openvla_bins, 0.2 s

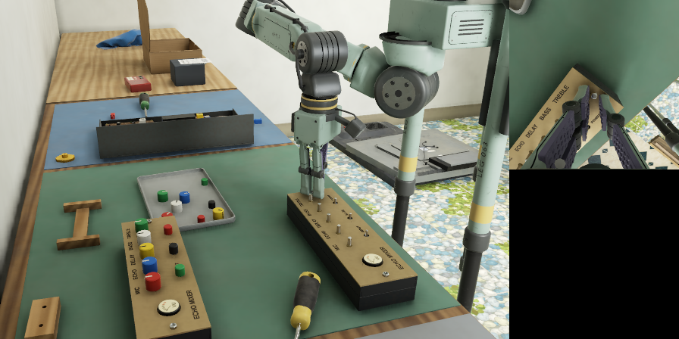R 113 29 984, 1 92 40, 56 -34 75, 13. Base. Camera 487, -1 -92 -40

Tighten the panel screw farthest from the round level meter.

129 127 130 127 50 94 27 128 128 128
